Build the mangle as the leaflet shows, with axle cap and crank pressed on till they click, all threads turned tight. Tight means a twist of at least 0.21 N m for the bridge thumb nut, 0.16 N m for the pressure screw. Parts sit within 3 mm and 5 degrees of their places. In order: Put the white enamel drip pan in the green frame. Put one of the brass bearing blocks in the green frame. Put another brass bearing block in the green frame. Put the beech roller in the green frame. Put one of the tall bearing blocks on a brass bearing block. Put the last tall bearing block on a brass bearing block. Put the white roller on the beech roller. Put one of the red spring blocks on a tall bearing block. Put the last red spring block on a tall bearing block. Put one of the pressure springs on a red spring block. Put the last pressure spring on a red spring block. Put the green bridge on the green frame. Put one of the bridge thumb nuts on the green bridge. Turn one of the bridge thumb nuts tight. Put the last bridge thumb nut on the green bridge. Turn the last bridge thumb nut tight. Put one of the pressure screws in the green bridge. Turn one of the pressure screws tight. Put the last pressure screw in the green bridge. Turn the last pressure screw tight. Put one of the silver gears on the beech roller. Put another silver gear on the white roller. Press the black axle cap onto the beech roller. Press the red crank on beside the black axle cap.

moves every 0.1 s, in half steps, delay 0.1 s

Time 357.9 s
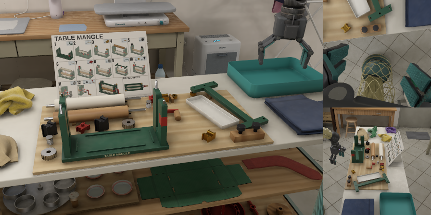C529 R594592489500600501598500481112e654468409

hold
B500500502
B500500506
B500500512
B500500519
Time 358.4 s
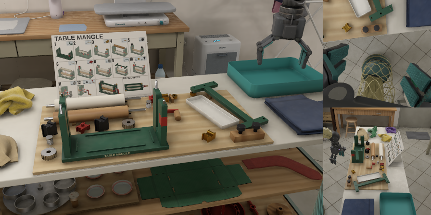C529 R592592488500600501598501482112e653468409

B500500526
R498500500 B500500531
B500500537
R498500498 B500500543
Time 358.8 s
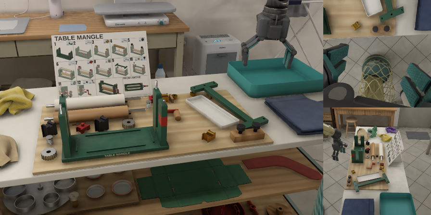C529 R579592487500600500600500490112e647468412

B500500548
B500500553
R498500500 B500500557
B500500562
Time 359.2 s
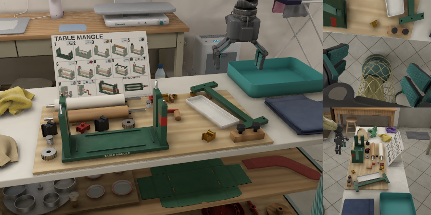C529 R555592480500600500600500505112e635468417

B500500567
B500500570
B500500574
R500498498 B500500576
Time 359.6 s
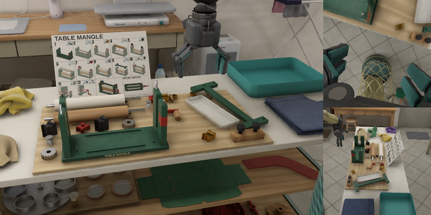C529 R525592466500600500597500526112e617468420

B500500579
R500500498 B500500581
B500500583
B500500583
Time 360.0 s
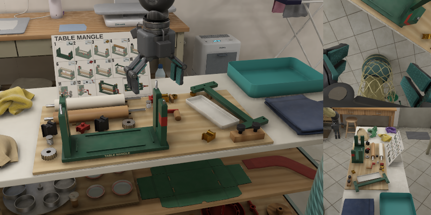C529 R495592442500600500588500548112e595468420

B500500584
B500500585
B500500585
B500500584
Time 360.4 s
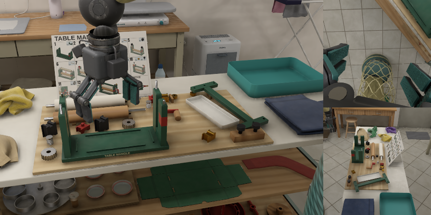C529 R473592413500600500575500567112e572468413

B500500583
B500500581
B500500579
B500500576
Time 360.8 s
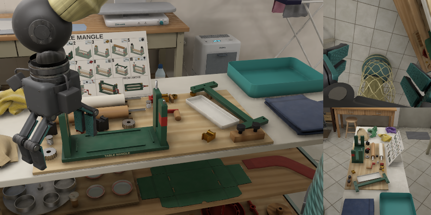C529 R455592372500600500553500585112e553468402

B500500572
B500500569
B500500566
B500500562
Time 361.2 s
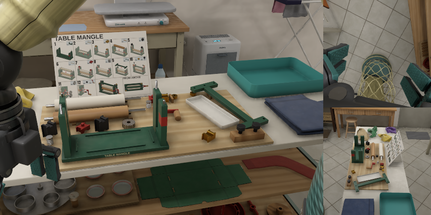C529 R449592338500600500533500594112e538468388

B500500557
B500500552
R500498502 B500500547
B500500541
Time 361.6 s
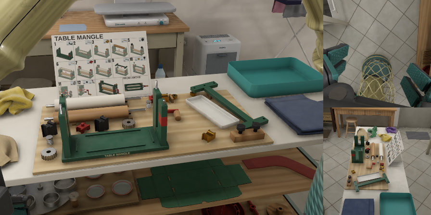C529 R450592311500600500517500599112e529468374

B500500535
B500500530
R500500502 B500500524
B500500518
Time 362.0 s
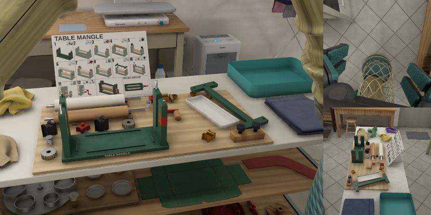C529 R453592294500600500506500600112e525468365

R500500502 B500500511
R500500502
B502500495
B508500483
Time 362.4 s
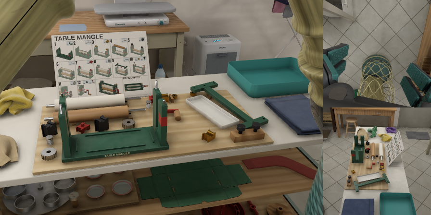C529 R454592291499600500504500600112e523468362

B514500468
R495502505 B519499455
B524499444
B528498436
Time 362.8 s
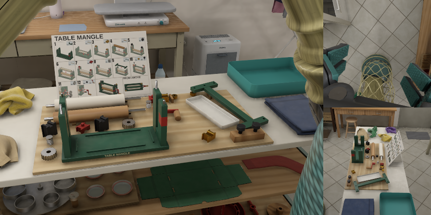C529 R443592309499600500515500599112e521468370

R500500502 B530498430
B531498429
B531498430
B530498432
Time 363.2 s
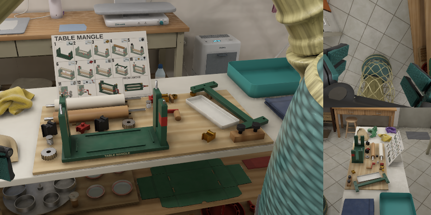C529 R430592346500600500535500594112e518468389

B527498439
B523499448
B518499461
R501498494 B512500473
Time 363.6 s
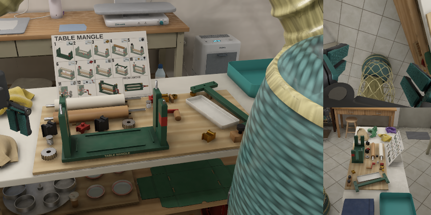C529 R424592378500600499551501586112e519468407

B506500487
R499498494
hold
hold
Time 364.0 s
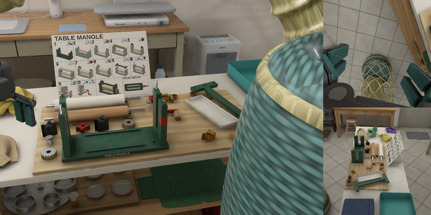C529 R423592384499600500554501584112e520468411

hold
R517504520500502500500
R535506540500504500500
R554508562500506500500
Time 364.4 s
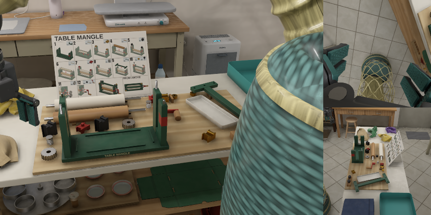C529 R426593387500600500555500584112e521467411

R566512579500506500496
R568512582500506500500e550482550
R570512582500508500487
R570514584500508498500
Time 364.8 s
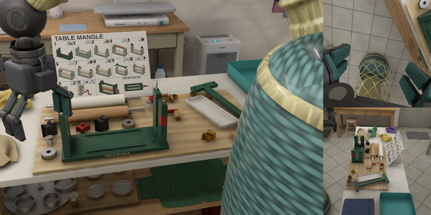C529 R440595403499600500559501581105e531463420

R570514582500508498490
R570514582502506500500
R570514582502506500491e551490540
R570512582502508498500e552494546
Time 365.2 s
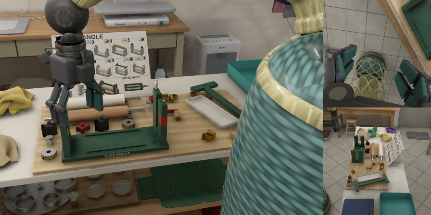C529 R453598420499600499562501578089e542460430

R570512584502508498491e551494542
R569514584500508500500
R568512580500506500491
R570512582502506498500
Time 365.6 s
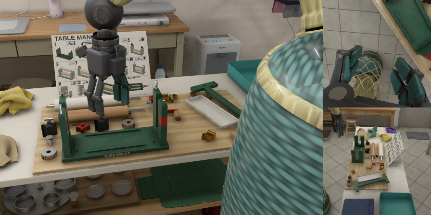C529 R471602440499600499567502574068e554459440

R569512584502508498491
R568514582502508500500e552502534
R570514582502506500497e552506534
R570514584502508498500e552506532
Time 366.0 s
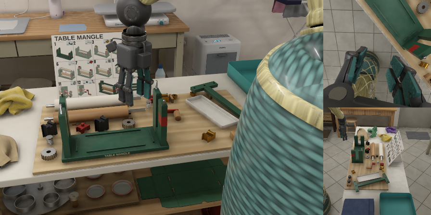C529 R486605459499600499571502570050e566459449

R569512584502508498500e550508530
R568512582502506498500e552508530
R568512582502508500500e552510528
R569514584502508500500e548510529
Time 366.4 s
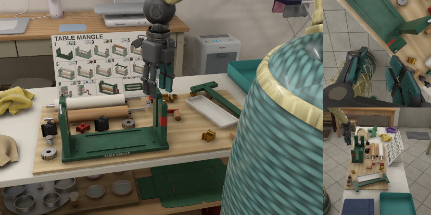C529 R501608477499600499575501566050e579462457

R569518584502506498500e544514529
R566522583502508498500e540516529
R567526585504508500500e538518530
R566530583504508500500e532520532
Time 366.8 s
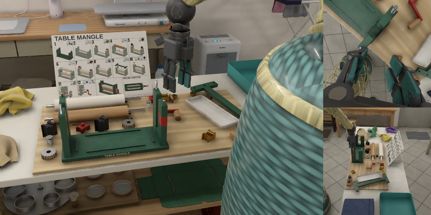C529 R516613495499600499579502562050e590465465

R566536581502506498500e526524535
R564542579502506498500e523528538
R562546579502508498500e521530538
R562546577502508498500e519532538
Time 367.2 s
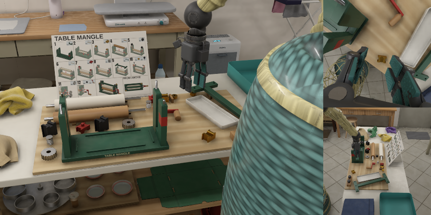C529 R531622512499600499581501558050e599471473

R562548577502508500500e521534540
R562548577502508500500e521536540
R559546572502506500500e521536538
R547536559502504498500e516530530
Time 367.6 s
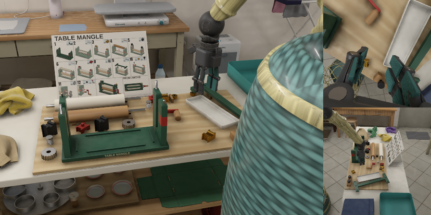C529 R545633529499600499585501553050e604480483

R533524542502504498500e509522521
R517512522e503510510
Re498500502
R500498500
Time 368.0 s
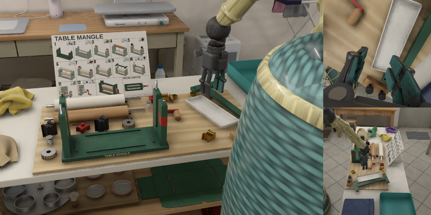C529 R551638536499600499586501551050e608486488

R500498498502500500500
hold
hold
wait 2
R498498498
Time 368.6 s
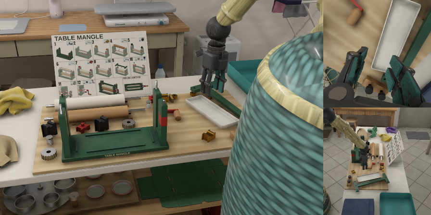C529 R551638536500600500586500551050e607485488

hold
R498498498
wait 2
R500498500
R498508504500500500473
R493524511
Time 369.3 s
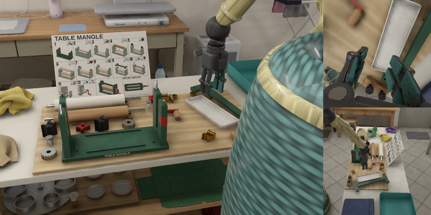C529 R551637536500600500586500551050e607485488

R488544522
R483562530e471546544
R483570530e469554548
R485568528e469552544
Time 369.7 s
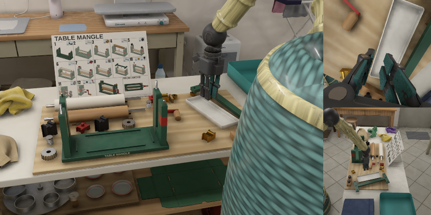C529 R548646541500600500586500551023e602492495

R490564521e472548538
R493558511e473540529
R497550504e477532523
R498540500e482526518
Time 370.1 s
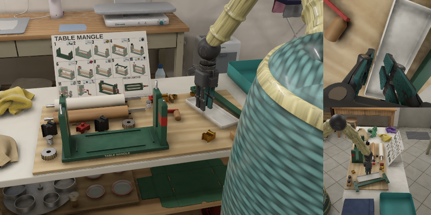C529 R546661546500600499586500551023e596503503

R500528498e489518511
hold
hold
hold
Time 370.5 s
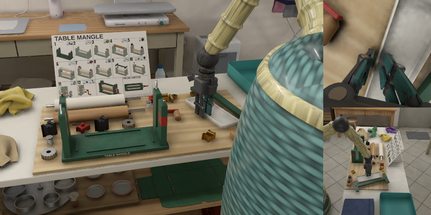C529 R546668546500600500586500551023e593507506

R500498498500502500477
R500500500
hold
hold
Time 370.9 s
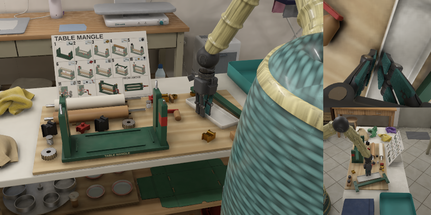C529 R546667546500600500586501550004e593507506

hold
hold
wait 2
R498478496500496500500
R495456493500492500500
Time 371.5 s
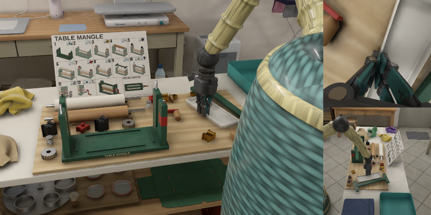C529 R546667546500600500586501550002e594507506

R485434478502486500500
R471420463502478500500e516448464
R460416452500474498500
R453416445498472498500
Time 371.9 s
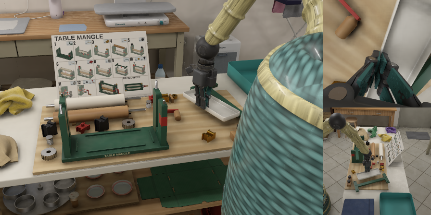C529 R543655542499600501580500559002e597498500

R451420445498474500500
R447420446500472500500e512460462
R445420446500472500500e512466466
R443420448500472500500e510468469
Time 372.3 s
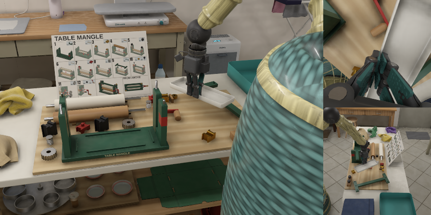C529 R532637530499600500566500575002e599487491

R440420451498472500500e509474473
R438422453498472500500e505478475
R434428453500472500500e498482480
R428434452500474500500e486486486
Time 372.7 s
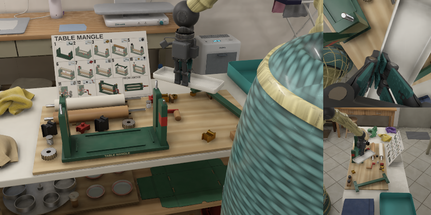C529 R521622521500600500551500586002e601481484

R420442451500474500500e473490491
R414452452500472500500
R410464454500472500500
R404472457498472500500
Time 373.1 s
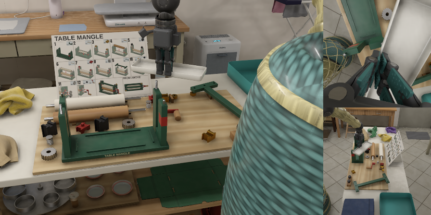C529 R502607509500600500530499596002e595478482

R399482462498472502500
R399492466500472502500e427516511
R400508470500474502500e419524514
R404524475500474502500
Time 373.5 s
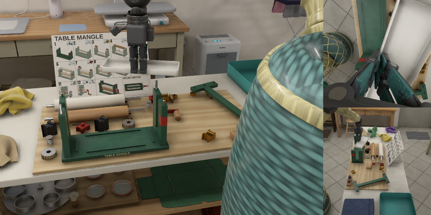C529 R481603500501600500508500600002e579479482

R423544483500476502500
R448556490500480502500
R473560497500482502500
R488562499500484502500
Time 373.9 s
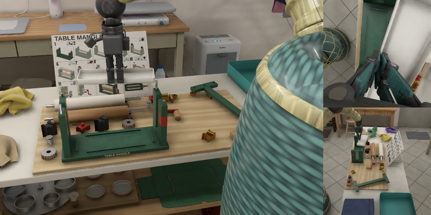C529 R464611496501600500490500600002e563486485

R492578499500486500500e465540524
R492594499500486500500
R494590501
R498570500
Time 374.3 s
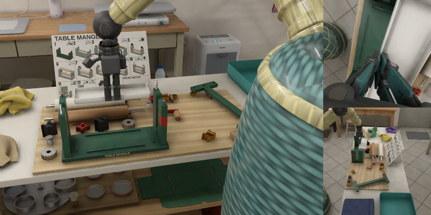C529 R462628496501600499479501598002e554494490

R502536498
hold
hold
hold
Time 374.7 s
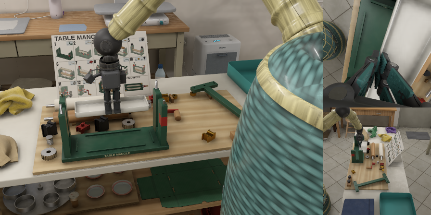C529 R461638496500600499478501598002e549498491

hold
hold
R504518481
R509542461502498502500e471504489
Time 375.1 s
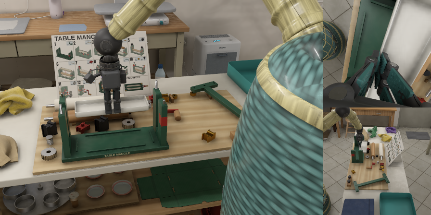C529 R461638496500600499478501598002e549498491

R511566444e454508483
R513576438502500500500e439512477
R512572450502500500500
R508562467
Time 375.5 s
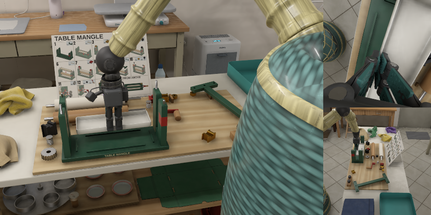C529 R464651485500600501477499597002e539500488

R504546483
R501530494
R500512500
R502502500
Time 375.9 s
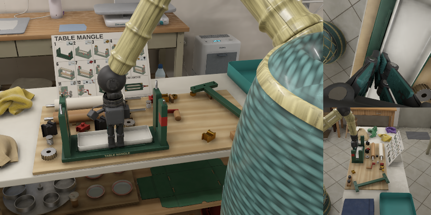C529 R465662481500600501477499597002e530504485

hold
hold
R500502500500500500511
hold
